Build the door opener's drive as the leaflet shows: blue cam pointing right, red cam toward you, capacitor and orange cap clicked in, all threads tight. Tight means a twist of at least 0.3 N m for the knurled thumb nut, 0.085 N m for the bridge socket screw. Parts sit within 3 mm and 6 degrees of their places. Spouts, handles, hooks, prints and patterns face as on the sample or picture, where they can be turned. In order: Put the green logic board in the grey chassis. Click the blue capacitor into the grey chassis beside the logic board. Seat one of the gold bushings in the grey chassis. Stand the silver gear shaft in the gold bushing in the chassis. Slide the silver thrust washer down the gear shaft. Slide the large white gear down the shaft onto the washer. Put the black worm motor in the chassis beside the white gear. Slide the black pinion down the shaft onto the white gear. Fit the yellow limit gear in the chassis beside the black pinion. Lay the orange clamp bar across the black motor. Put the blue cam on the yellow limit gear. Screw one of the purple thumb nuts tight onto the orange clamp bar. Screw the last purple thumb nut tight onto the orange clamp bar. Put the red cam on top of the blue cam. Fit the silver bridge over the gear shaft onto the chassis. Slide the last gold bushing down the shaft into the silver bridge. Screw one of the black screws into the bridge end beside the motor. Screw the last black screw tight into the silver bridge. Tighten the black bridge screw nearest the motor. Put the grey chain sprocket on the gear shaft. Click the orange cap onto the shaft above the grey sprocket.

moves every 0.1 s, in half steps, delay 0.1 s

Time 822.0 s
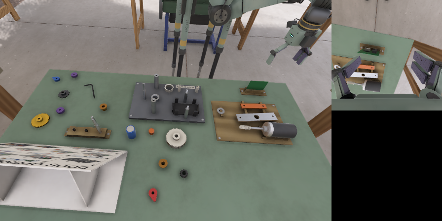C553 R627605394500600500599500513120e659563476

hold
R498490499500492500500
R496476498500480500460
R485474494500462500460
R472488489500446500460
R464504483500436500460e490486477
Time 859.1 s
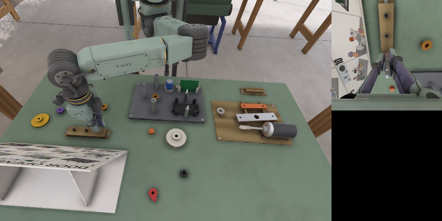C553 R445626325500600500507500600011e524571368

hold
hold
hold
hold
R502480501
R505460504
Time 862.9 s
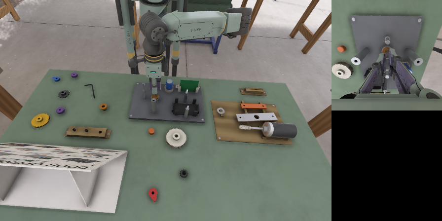C553 R494623368500600500504500600011e572575412

R500508500
hold
hold
R500502500500500500515
hold
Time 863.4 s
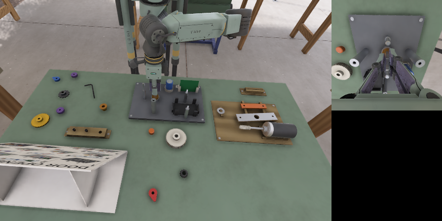C553 R494624368500600500504500600011e572575412

hold
hold
hold
hold
hold
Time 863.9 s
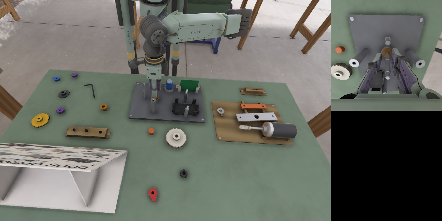C553 R494625368500600500504500600026e572575412

hold
hold
hold
hold
R500496500
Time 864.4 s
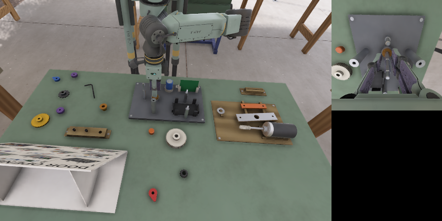C553 R494625368500600500504500600026e572575412

R500478500500496500500
R500456500500490500500
R500426500500478500500
R503406499500470500500
R512394498500464500500
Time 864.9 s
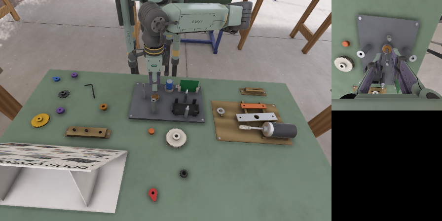C553 R495611368500600500490500599026e570567414

R528400494500462500522
R565436488500458500500
R598482482502458501500
R616522480502458501500
R617542478500458500500
